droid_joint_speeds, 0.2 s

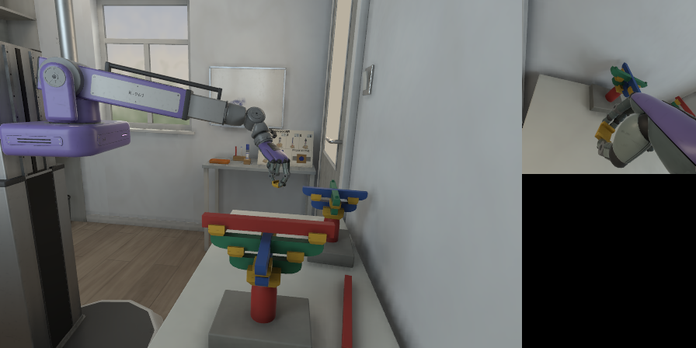R joints -6 80 96 -34 -61 66, 700 -14 909, 0 -1 -100, 67 -74 0, 23, tips 15 29 121, 23 67 122, 6 67 122, -8 29 64, -17 31 56. Torso joints 711. Base. Camera 593 -934 1149, 5 97 -23, 100 -4 4

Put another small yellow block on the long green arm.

[0.32, 0.23, 0.115, 0.45, 0.36, -1.18, 0.91, 0.000, 0.000, 0.000, 0.000, 0.000, 0.000, 0.000, 0.000, 0.000, 0.000, 0.000, 0.000, 0.000, 0.000, 0.000, 0.000, 0.000, 0.000, 0.00]
